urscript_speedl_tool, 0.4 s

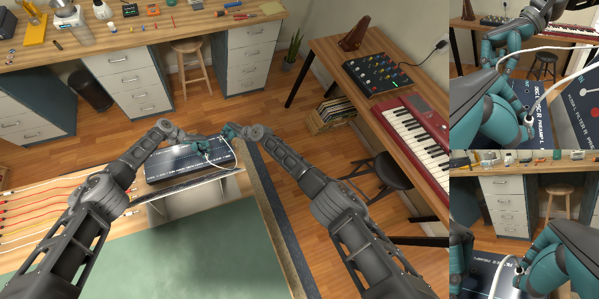R -12 766 415, -59 78 -19, -29 1 96, 1, tips 16 35 124, 17 57 125, 7 45 62, -10 43 55. L -86 771 329, 36 77 -52, -82 0 -57, 2, tips 15 -36 124, 16 -59 126, 7 -46 61, -10 -43 55. Base. Head 0 65. Camera 839, 0 91 42, 100 0 0

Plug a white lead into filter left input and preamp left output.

speedl(in_tool([-0.021, -0.005, 0.021, 0.00, 0.00, 0.00]), a=5) # right
rq_move(255) # right
set_thumb([0.003, 0.001, -0.002]) # right
set_index([0.000, 0.000, 0.000]) # right
set_middle([0.000, 0.000, 0.000]) # right
set_ring([0.000, 0.000, 0.000]) # right
speedl(in_tool([0.000, 0.000, 0.000, 0.00, 0.00, 0.00]), a=5) # left
rq_move(255) # left
set_thumb([0.005, -0.030, -0.019]) # left
set_index([0.007, 0.031, -0.020]) # left
set_middle([0.000, 0.003, 0.003]) # left
set_ring([0.000, 0.000, 0.000]) # left
set_base([0.000, 0.000, 0.000])
set_head([0.00, 0.00])
